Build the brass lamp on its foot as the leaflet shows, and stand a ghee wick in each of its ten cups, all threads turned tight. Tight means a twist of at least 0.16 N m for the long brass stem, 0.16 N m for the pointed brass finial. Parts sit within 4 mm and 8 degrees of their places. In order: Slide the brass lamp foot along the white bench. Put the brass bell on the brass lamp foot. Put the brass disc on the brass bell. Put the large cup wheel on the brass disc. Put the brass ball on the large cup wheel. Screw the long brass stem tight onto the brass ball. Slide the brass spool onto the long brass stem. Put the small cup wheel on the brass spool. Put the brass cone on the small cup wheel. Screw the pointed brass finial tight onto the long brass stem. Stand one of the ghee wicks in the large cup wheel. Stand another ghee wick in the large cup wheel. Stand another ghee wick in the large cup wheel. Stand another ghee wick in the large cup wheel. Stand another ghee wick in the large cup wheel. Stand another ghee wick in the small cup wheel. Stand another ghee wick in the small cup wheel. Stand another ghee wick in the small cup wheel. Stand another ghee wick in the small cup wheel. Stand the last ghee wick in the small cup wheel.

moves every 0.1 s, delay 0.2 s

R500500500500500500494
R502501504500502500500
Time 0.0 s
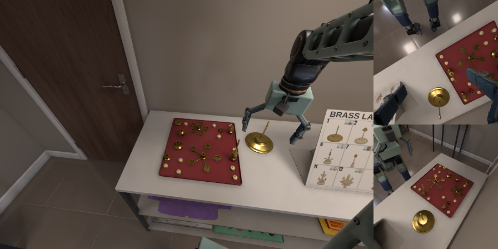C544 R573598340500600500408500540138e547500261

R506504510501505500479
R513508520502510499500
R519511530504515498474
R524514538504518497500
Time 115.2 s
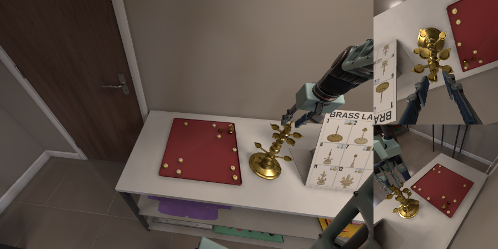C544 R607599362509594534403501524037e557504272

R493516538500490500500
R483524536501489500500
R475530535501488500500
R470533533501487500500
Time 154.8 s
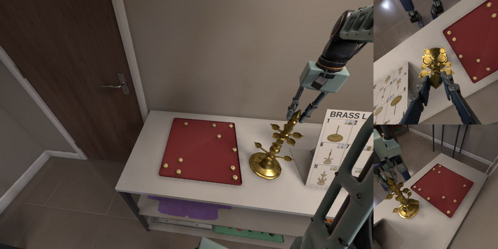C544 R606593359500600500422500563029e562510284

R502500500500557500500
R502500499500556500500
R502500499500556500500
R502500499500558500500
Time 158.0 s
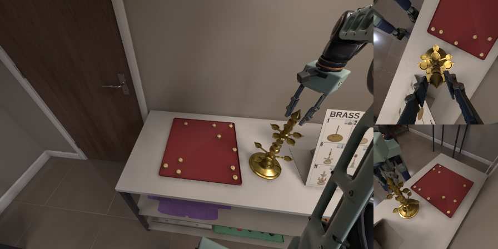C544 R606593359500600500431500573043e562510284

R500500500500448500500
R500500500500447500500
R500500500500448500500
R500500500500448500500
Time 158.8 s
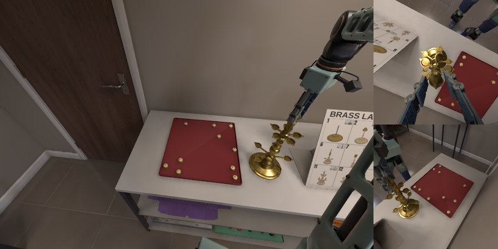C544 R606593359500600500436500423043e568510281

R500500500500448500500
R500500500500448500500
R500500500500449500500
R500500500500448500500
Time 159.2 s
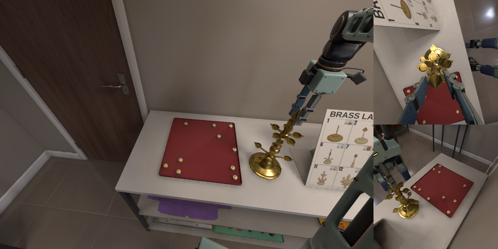C544 R606593359500600500499500400043e571511280

R500500500500459500460
R500500500501480500460
R500500500501496500460
R500500499500500500500
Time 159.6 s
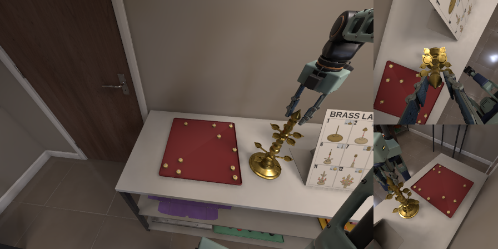C544 R606593359500600501554500416030e573511279

hold
hold
R500500499500513500500
R500500499500535500500
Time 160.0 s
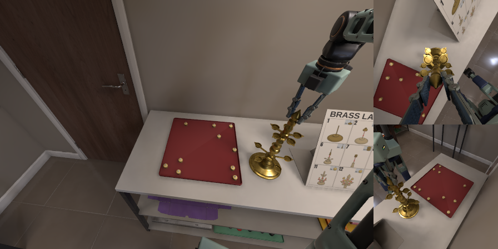C544 R606593359500600501554500416029e573511278

R500500499500551500500
R500500499500555500500
R500500499500556500500
R500500499500555500500
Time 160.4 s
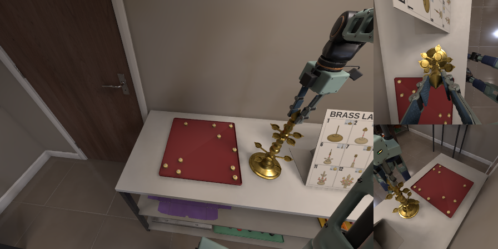C544 R606593359501600501491501400029e570510280

R500500499500556500500
R500500500500556500500
R501500500500555500500
R501500500500555500500
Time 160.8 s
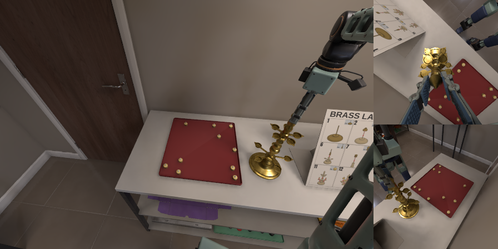C544 R606593359501600500419501441029e567510281

R501500500500555500500
R501500500500556500500
R501500500500555500500
R501500500500555500500
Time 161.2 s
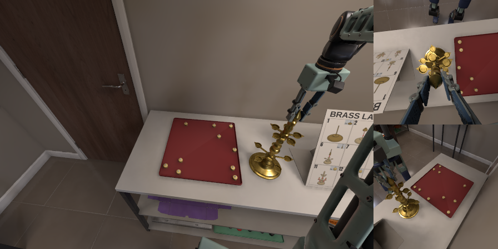C544 R606593359500600500402500520029e565510283

R501500500500555500500
R501500500500555500500
R501500500500555500500
R502500500500556500500
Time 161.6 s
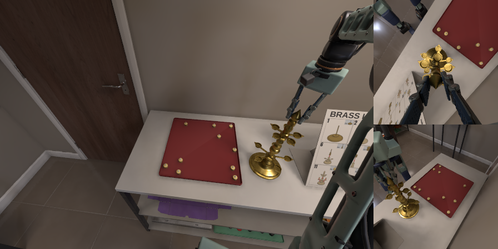C544 R606593359500600500448500585029e562510284

R502500499500556500500
R502500499500556500500
R502500499500556499500
R501500499500556499500
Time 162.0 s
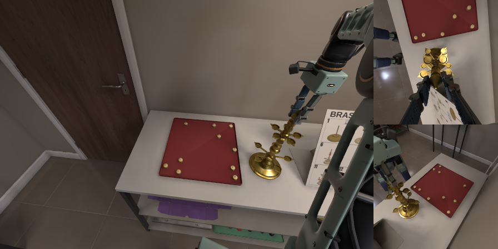C544 R606593359499600500528500596029e559511286

R500500499500553500500
R500500500500549500500
R500500500500540500500
R500500501500532500500
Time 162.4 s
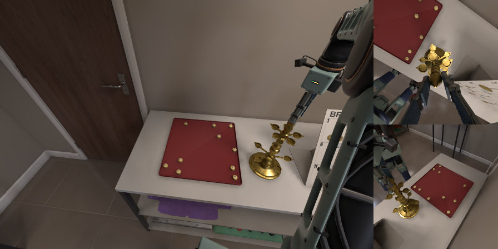C544 R606593359500600500587500549030e556511288

R500500501500522500500
R500500501500514500500
R501500501500508500500
R501500500500505500500
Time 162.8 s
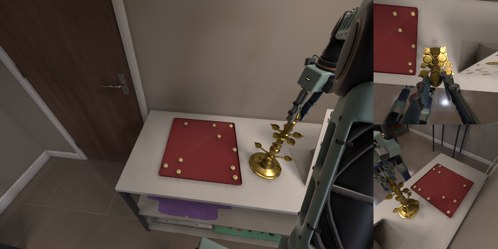C544 R606593359500600500599500516030e555512289

hold
hold
R501500500500502500500
R501500500500503500500
R501500500500503500500
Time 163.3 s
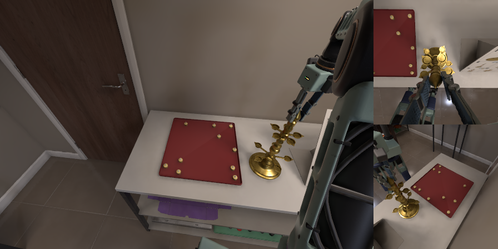C544 R606593359500600500599500513029e554512289

R501500500500503500500
hold
hold
R501500501500501499517
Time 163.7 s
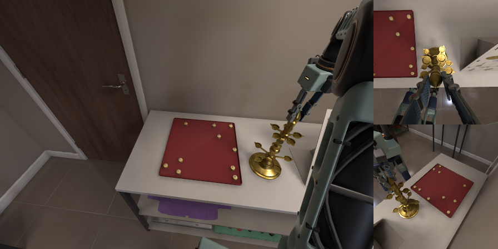C544 R606593359499600500600501510029e554512289

hold
hold
R499500500
hold
